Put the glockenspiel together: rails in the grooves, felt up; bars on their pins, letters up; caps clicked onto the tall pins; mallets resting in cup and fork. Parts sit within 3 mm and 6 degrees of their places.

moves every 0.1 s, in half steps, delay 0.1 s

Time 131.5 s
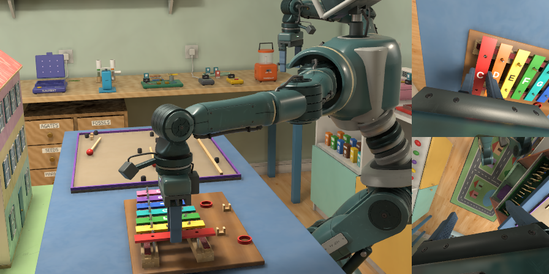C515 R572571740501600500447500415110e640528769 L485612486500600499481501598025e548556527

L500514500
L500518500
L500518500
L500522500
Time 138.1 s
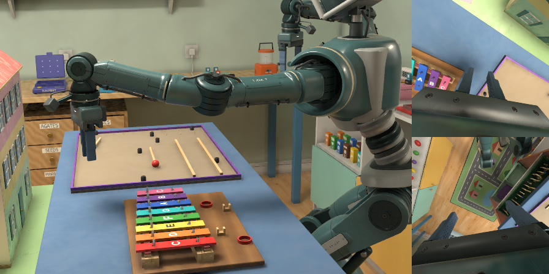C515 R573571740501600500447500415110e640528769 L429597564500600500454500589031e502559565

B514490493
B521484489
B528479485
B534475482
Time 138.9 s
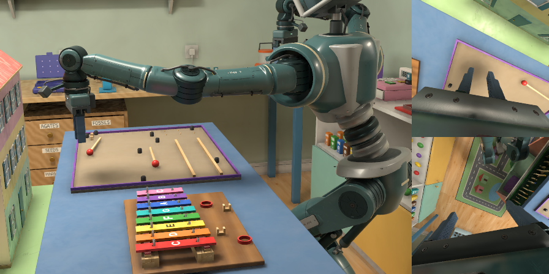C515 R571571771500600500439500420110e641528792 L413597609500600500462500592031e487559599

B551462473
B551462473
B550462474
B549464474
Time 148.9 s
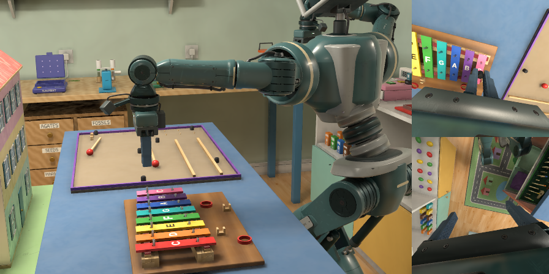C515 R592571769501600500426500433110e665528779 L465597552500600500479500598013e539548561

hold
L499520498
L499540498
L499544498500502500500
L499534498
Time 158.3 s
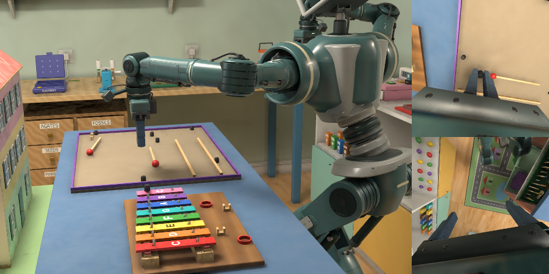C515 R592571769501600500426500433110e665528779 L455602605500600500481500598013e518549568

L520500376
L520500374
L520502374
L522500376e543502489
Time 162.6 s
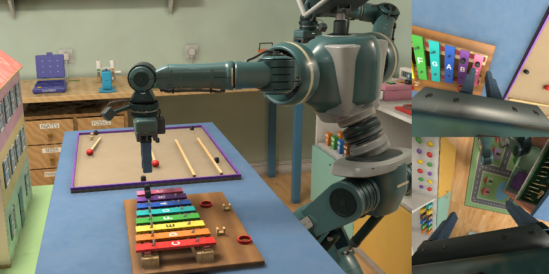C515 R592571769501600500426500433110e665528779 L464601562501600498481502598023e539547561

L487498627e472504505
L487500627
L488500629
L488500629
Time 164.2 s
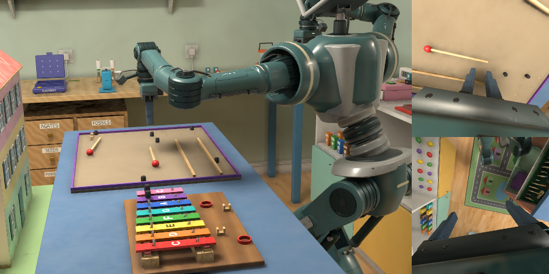C515 R592571769501600500426500433110e665528779 L454601669501600499481501598023e485562599

L489498627
L489500620
L490504611
L491510596
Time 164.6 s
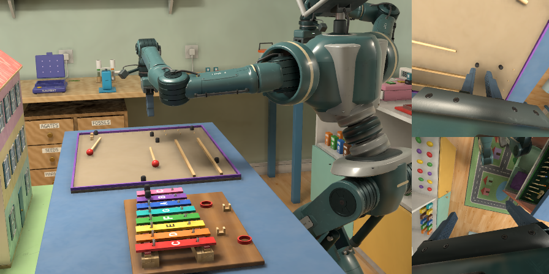C515 R592571769501600500426500433110e665528779 L451601698501600499481501598023e476566630

L492516579
L494524555
L497528529
L500522511
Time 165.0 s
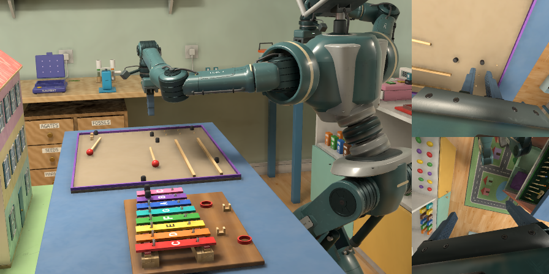C515 R592571769501600500426500433110e665528779 L450605710500600499481501598023e476566642

L499512503
hold
hold
hold
hold
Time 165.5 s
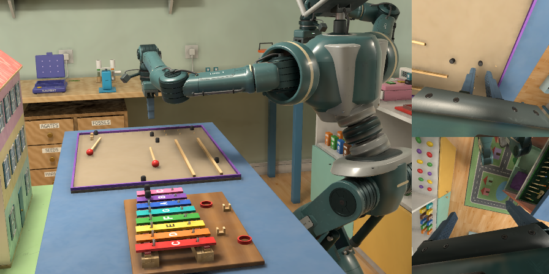C515 R592571769501600500426500433110e665528779 L450607711500600500481500598023e476568642

L500524500500500500503
L498548501
L497560499
L499556498501498502500
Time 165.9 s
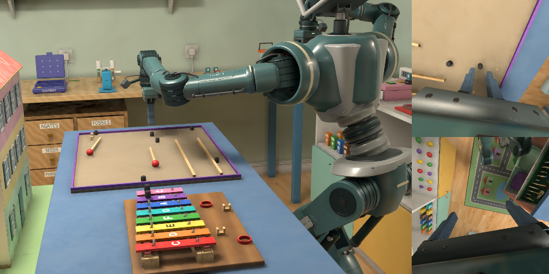C515 R592571769501600500426500433110e665528779 L449614711500600500481500598026e476570642

L500546500
L498534501
L500518500
L500506500
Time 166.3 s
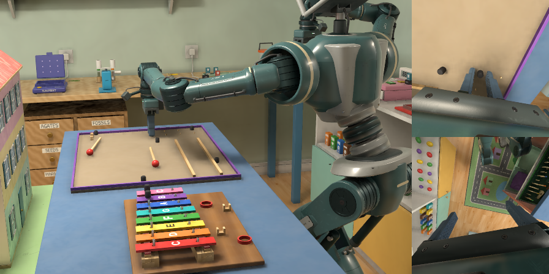C515 R592571769501600500426500433110e665528779 L449623711499600500480500598026e477574641

hold
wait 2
L500498500500500500474
hold
hold
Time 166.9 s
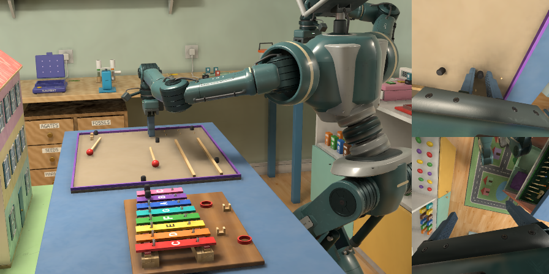C515 R592571769501600500426500433110e665528779 L449623711499600500480500598020e477574641

hold
hold
hold
L500486500
L500462500
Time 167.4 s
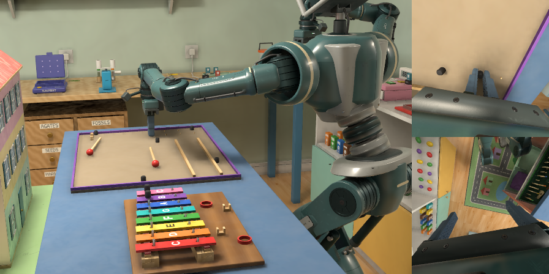C515 R592571769501600500426500433110e665528779 L449623711499600500480500598013e477573641

L502434489
L504414469
L506418439
L509444406
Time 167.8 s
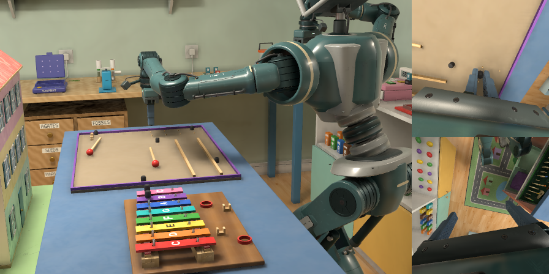C515 R592571769501600500426500433110e665528779 L450610708499600500480500598013e476569638

L511472380
L512492371
L512500371
L512502371
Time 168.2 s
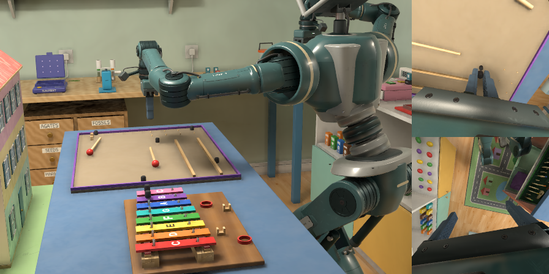C515 R592571769501600500426500433110e665528779 L452602684499600500480499598013e478566616

L512502371
L512500371
L512500371
L512500371e579460411
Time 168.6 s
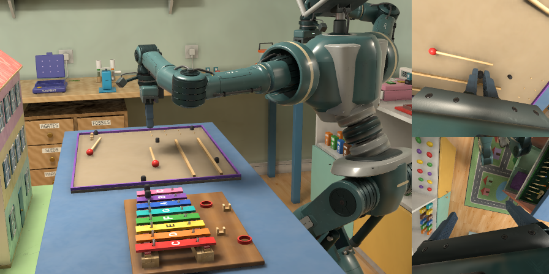C515 R592571769501600500426500433110e665528779 L455602657499600500480500598013e490559591

L512500371e585464422
L512500371e588470431
L512500371
L510500371
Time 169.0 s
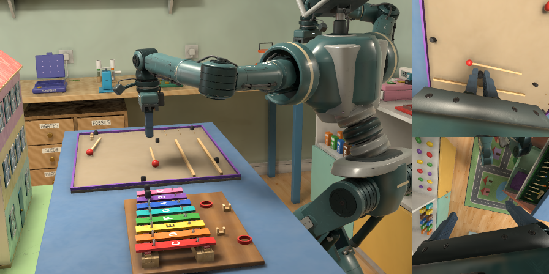C515 R592571769500600500426500433110e665528779 L458602625500600500480500598013e513550571

L512500371500500500500
L512500371e576488469
L512500371e566494477
L512502371e557498482
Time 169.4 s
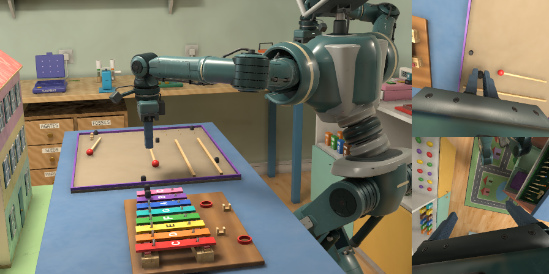C515 R592571769501600500426500433110e665528779 L461602598500600500480499598013e530546564

L512500371e549496487
L512500371e539500491
L512500371e532504493
L511500373e518506496
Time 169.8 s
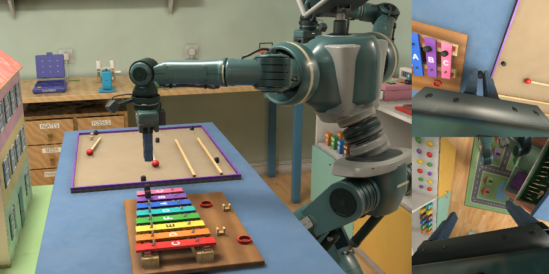C515 R592571769500600500426500433110e665528779 L463602573500600500480500598013e538546562

L510502378e506506498
L511502386e497508499
L510504401
L508508419
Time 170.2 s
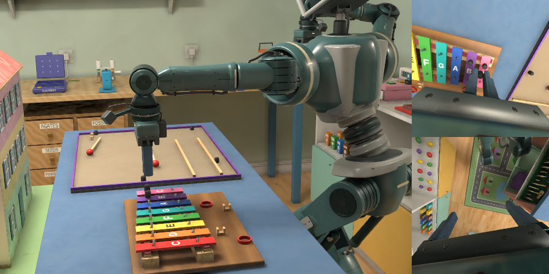C515 R592571769500600500426500433110e665528779 L466602547500600501480499598013e540548561

L505512441
L500518464
L500516483
L500508494
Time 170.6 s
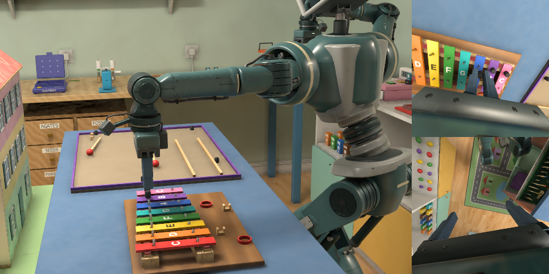C515 R592571769500600500426500433110e665528779 L467605533500600500480500598013e537550561

hold
hold
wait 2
L499508503
L497516503
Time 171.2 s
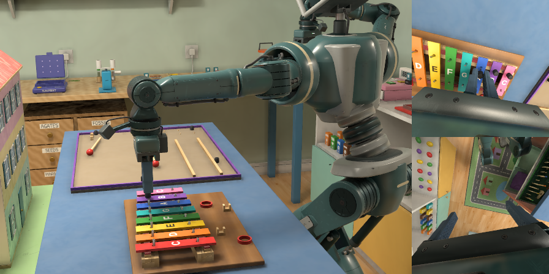C515 R592571769501600500426500433110e665528779 L467606533500600500480500598013e537550561

L496518501
L498516501498500501500
L500512500
L500508500
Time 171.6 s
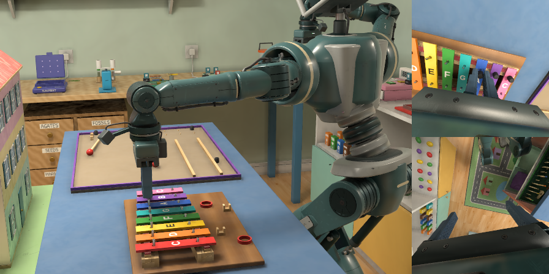C515 R592571769501600500426500433110e665528779 L467610533500600499480501598013e537551561

L500508500
L500508500
L500508500
L500508500
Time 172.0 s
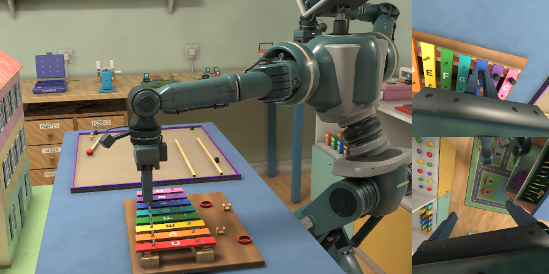C515 R592571769501600500426500433110e665528779 L467611533500600499480501598013e536552561

L500508500
L500506500
L500504500
hold
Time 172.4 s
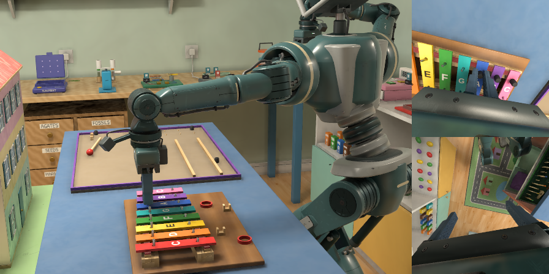C515 R592571769501600500426500433110e665528779 L467613533500600499480501598013e537552561

hold
L500502500500500500510
hold
hold
hold
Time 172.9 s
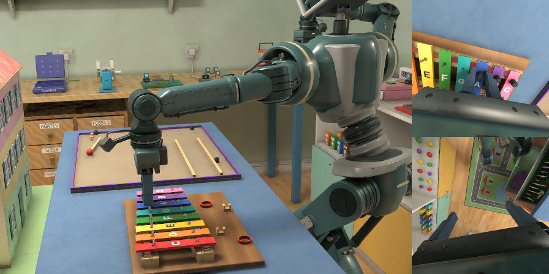C515 R592571769501600500426500433110e665528779 L467613533500600499480501598023e537552561

L501486502
L499462504
L501446527
L506448566e527478497
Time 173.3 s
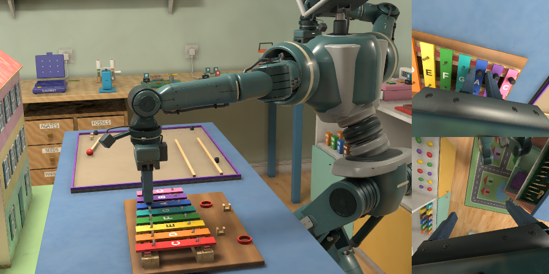C515 R592571769501600500426500433110e665528779 L467609533500600499480501598023e537551561

L509462599e535482496
L511480617502500499500e533488497
L513494627e523490498
L511498629e513492500
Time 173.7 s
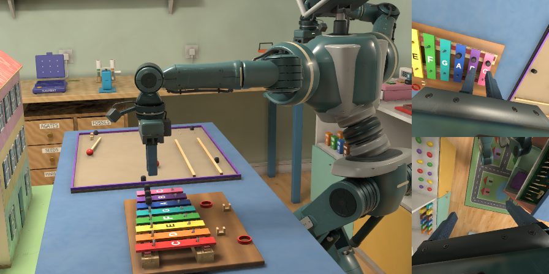C515 R592571769501600500426500433110e665528779 L468601552500600499480501598023e543546561

L511500629e496496501
L510500632e486496503
L510502632e474496505
L512500631e462498507
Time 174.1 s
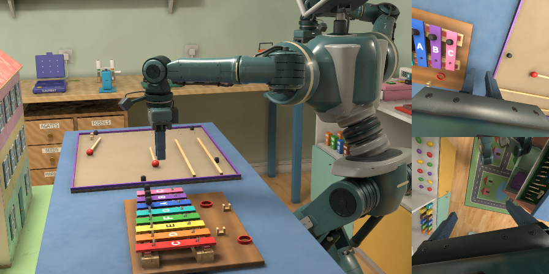C515 R592571769501600500426500433110e665528779 L471601580500600499480501598023e544545561

L512500631e452502508
L511500629501500497500e437504514
L511500629e424506520
L511500629e414512528
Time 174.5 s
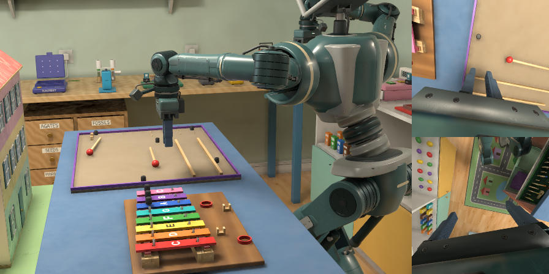C515 R592571769501600500426500433110e665528779 L473601608500600499480501598023e534545563

L511500629e407518537
L511500629e398526548
L511500629e393534563
L511500629e392542578
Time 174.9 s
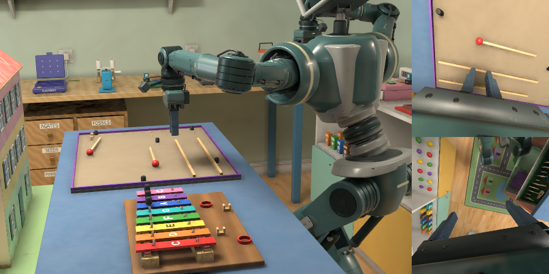C515 R592571769501600500426500433110e665528779 L475601635500600499480501598023e513549571

L511502628
L511500628
L511500629
L511500629e429546629
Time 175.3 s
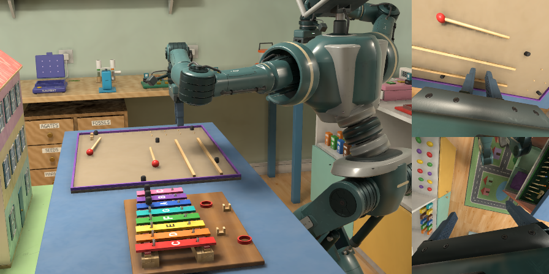C515 R592571769501600500426500433110e665528779 L478601666500600500480500598023e486563597

L513500629
L513498629e459520637
L514500631e472496631
L511500629e483478620
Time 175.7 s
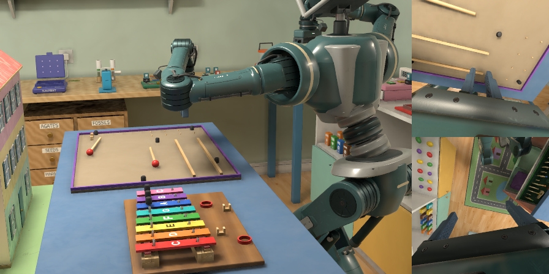C515 R592571769501600500426500433110e665528779 L480601691500600500480500598023e478567619

L511500623e494474615
L510504613e503480605
L508508597e509486592
L506516578
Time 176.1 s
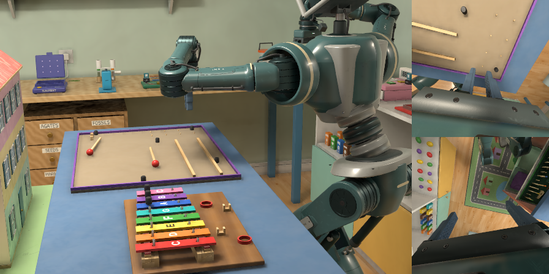C515 R592571769501600500426500433110e665528779 L483601720500600499480501598023e476562649

L503524556
L502530531
L500524513
L499510503
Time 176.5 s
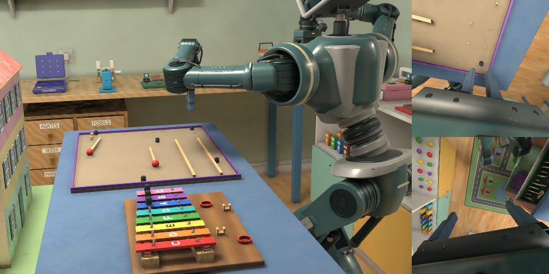C515 R592571769501600500426500433110e665528779 L484606730500600500480500598023e478563656

hold
hold
hold
hold
L500526500500500500503
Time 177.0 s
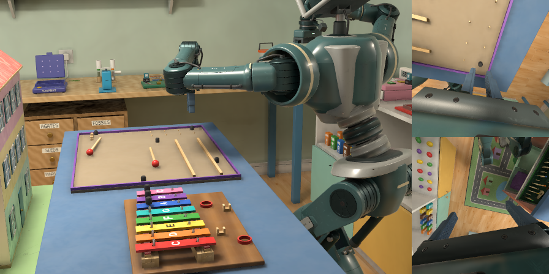C515 R592571769501600500426500433110e665528779 L483607730500600500480500598023e478564656

L500550500
L500562500
L501556502499500498500
L501546502
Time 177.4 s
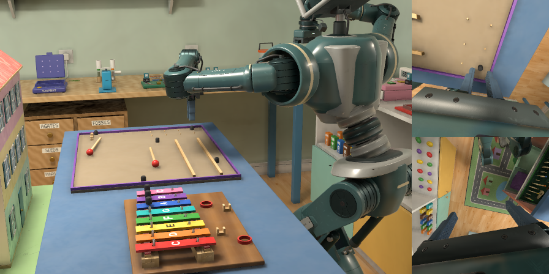C515 R592571769501600500426500433110e665528779 L483617730500600500480500598026e478569656

L502534499
L502518499
L500506500
hold
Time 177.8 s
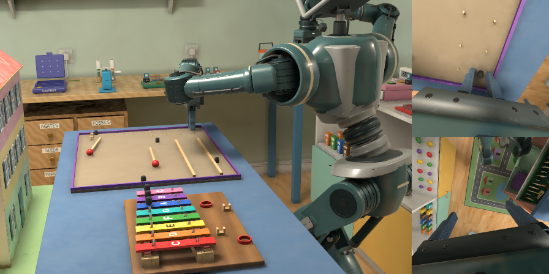C515 R592571769501600500426500433110e665528779 L484623730501600500480500598026e478571655

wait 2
L500498500500500500474
hold
L500500500
hold
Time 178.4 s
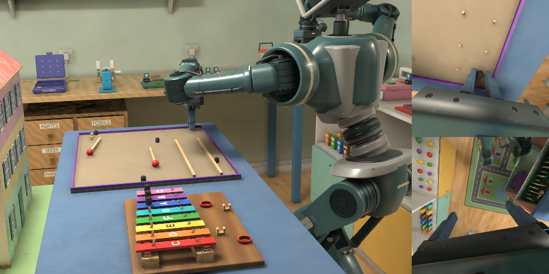C515 R592571769501600500426500433110e665528779 L484623730501600500480500598016e478571656

hold
hold
L500486500
L500462500
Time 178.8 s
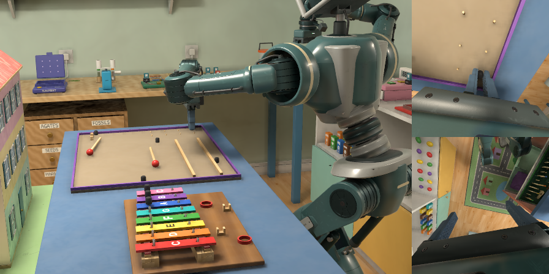C515 R592571769501600500426500433110e665528779 L484623730501600500480500598013e478571656

L500434489
L500412468
L495416438
L492444403
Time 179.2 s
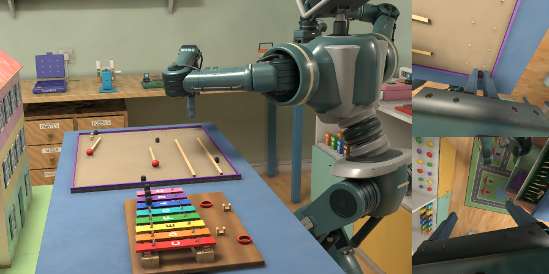C515 R592571769501600500426500433110e665528779 L484608726500600500480500598013e477566653

L490472381
L491490372
L490500368
L490504368
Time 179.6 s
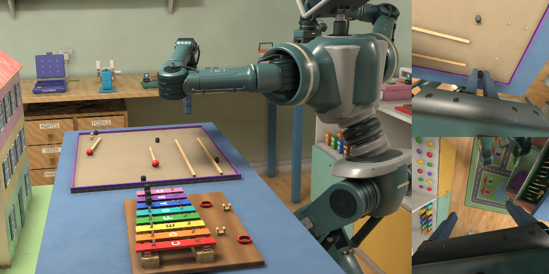C515 R592571769501600500426500433110e665528779 L481602697500600500480500598013e476563624

L490504368
L490502370
L490502370
L490502370
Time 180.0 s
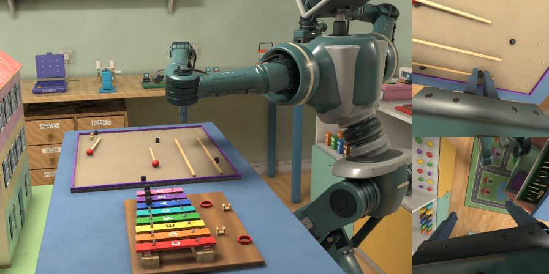C515 R592571769501600500426500433110e665528779 L479602673500600500480500598013e483561602

L490500370500500500500
L490500370
L490500370
L488502369e608484426
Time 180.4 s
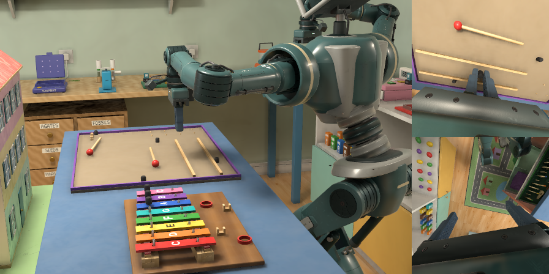C515 R592571769501600500426500433110e665528779 L478602645501600500480500598013e503556578

L488502369e606492440
L490500370e604494451
L490500370499500503500e596496464
L489500371e582500475
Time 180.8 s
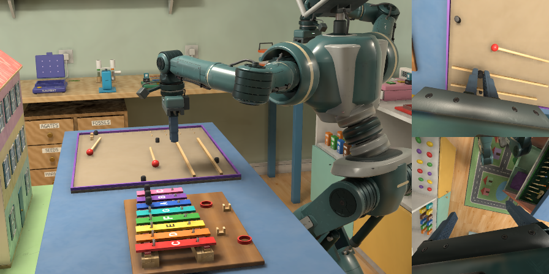C515 R592571769500600500426500433110e665528779 L475602613500600500480500598013e531553562

L489502371
L490502370
L490500370
L490500370e530506496
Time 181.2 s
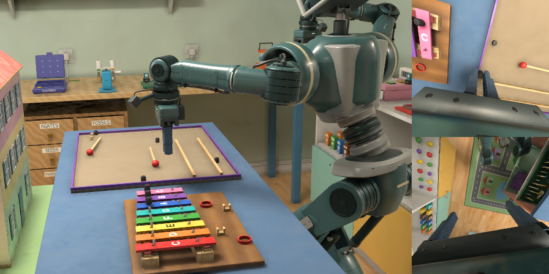C515 R592571769501600500426500433110e665528779 L473602588500600500480500598013e542553560

L489500371
L489500371
L489500372
L489502372e484502502
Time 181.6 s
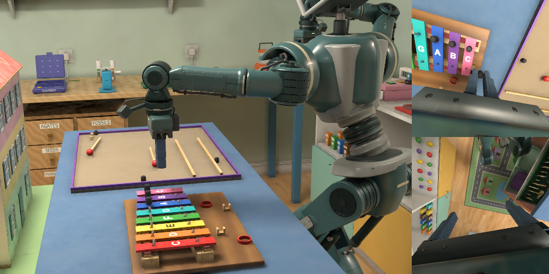C515 R592571769500600500426500433110e665528779 L471602557501600500480500598013e546553560

L489502377e473508503
L489502385
L489504402
L491506419
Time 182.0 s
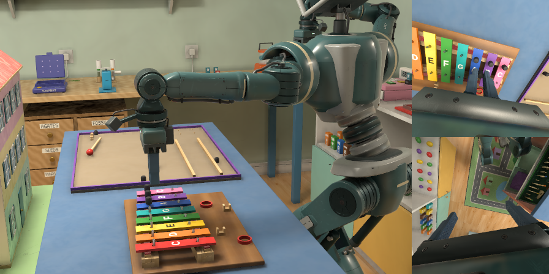C515 R592571769500600500426500433110e665528779 L470603532501600501480499598013e539554561

L491512439
L492518465
L494516483
L496508495
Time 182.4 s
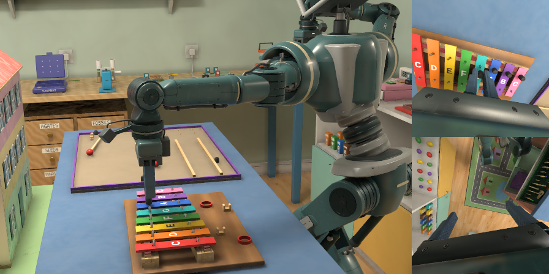C515 R592571769501600500426500433110e665528779 L469605523501600500480500598013e534554562

hold
hold
hold
hold
L499508503
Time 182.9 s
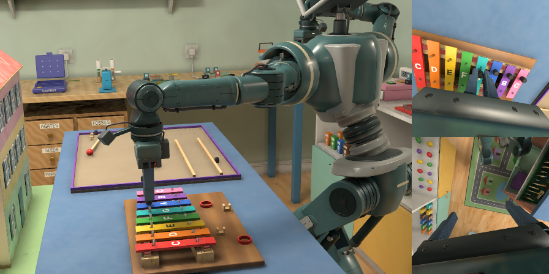C515 R592571769501600500426500433110e665528779 L469606523500600500480500598013e533555562

L497516503
L497518503497500499500
L498514501
L500510500
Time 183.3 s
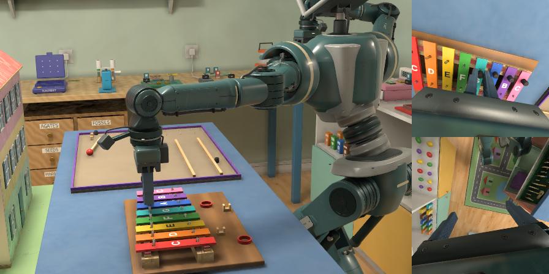C515 R592571769501600500426500433110e665528779 L468609523501600499480502598013e533556562

L500508500
L500508500
L500508500
L498508501
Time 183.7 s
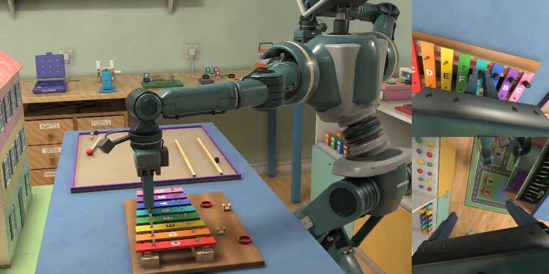C515 R592571769501600500426500433110e665528779 L468611523501600499480502598013e533556562

L498508501
L498508501
L499508503
hold
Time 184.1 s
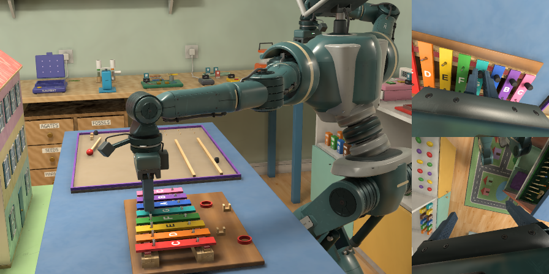C515 R592571769501600500426500433110e665528779 L468612523501600499480502598013e533557562

hold
L498502501502500499510
hold
hold
